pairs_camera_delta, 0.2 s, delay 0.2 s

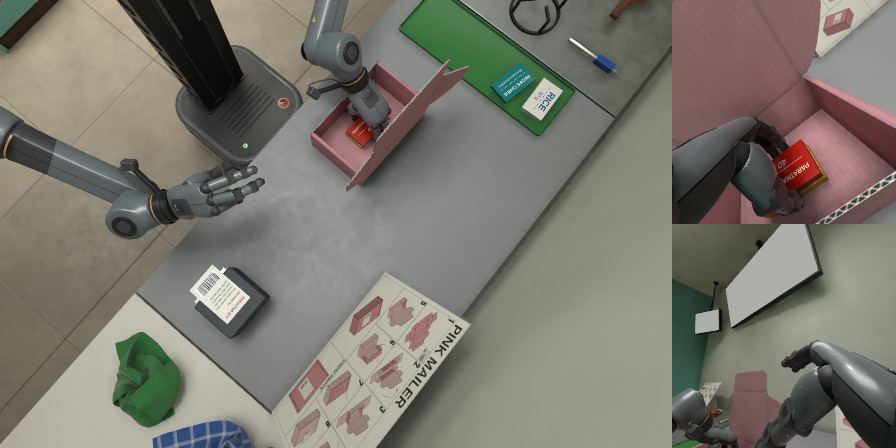R -178 -96 766, 77 -49 41, 58 27 -77, 96, tips 17 -13 122, 29 102 125, 6 107 125, -13 40 67. L 75 -240 1020, 0 14 99, -75 -65 9, 56, tips 17 -10 123, 27 -82 125, 6 -82 125, -13 -42 57. Base. Camera 1011, 1 -13 -99

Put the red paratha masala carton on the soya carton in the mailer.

R: position x=+0 y=+0 z=+0 rotation rx=+0.0 ry=-0.1 rz=+0.0 thumb thumb_x=+0 thumb_y=+0 thumb_z=+0 index index_x=+0 index_y=+4 index_z=-1 middle middle_x=+0 middle_y=-1 middle_z=+0 ring ring_x=+0 ring_y=-1 ring_z=+0 | L: position x=+0 y=+0 z=+1 rotation rx=+0.1 ry=-0.1 rz=+0.0 grip=+13 thumb thumb_x=+0 thumb_y=+8 thumb_z=+0 index index_x=+1 index_y=-9 index_z=+0 middle middle_x=+0 middle_y=-9 middle_z=+0 ring ring_x=+0 ring_y=+1 ring_z=+3
